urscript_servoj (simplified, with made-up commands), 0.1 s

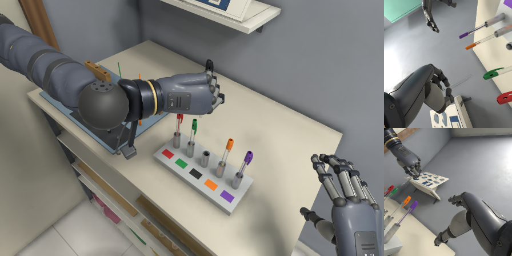R joints 11 61 -39 94 27 38 29, 541 -253 180, 67 60 -43, 32 29 90, 96, tips 15 -12 123, 21 106 124, 4 106 125, -13 107 122, -28 104 102. L joints 62 31 -89 121 -19 -67 8, 561 17 261, 94 25 -23, -28 96 -8, 0, tips 18 -36 106, 19 -53 108, 7 -44 64, -10 -42 57, -22 -42 52. Torso joints 816. Base. Camera 214 -182 553, 58 38 -72, 61 -79 8
right: servoj([0.1937, 1.0675, -0.6864, 1.6402, 0.4628, 0.6584, 0.5134])
right: rq_move(0)
right: set_thumb([0.015, -0.012, 0.123])
right: set_index([0.021, 0.106, 0.124])
right: set_middle([0.004, 0.106, 0.125])
right: set_ring([-0.013, 0.107, 0.122])
right: set_little([-0.028, 0.104, 0.102])
left: servoj([1.0877, 0.5487, -1.5576, 2.1063, -0.3281, -1.1710, 0.1463])
left: rq_move(255)
left: set_thumb([0.018, -0.036, 0.106])
left: set_index([0.019, -0.053, 0.108])
left: set_middle([0.007, -0.044, 0.064])
left: set_ring([-0.010, -0.042, 0.057])
left: set_little([-0.022, -0.042, 0.052])
set_torso([0.816])
set_base([0.000, 0.000, 0.0000])

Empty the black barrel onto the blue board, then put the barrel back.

left: servoj([1.0913, 0.5561, -1.5921, 2.0947, -0.3927, -1.0828, 0.1281])
left: rq_move(254)
left: set_thumb([0.019, -0.040, 0.104])
left: set_index([0.019, -0.049, 0.107])
left: set_ring([-0.011, -0.042, 0.057])
left: set_little([-0.021, -0.042, 0.052])
set_base([0.000, 0.000, -0.0001])
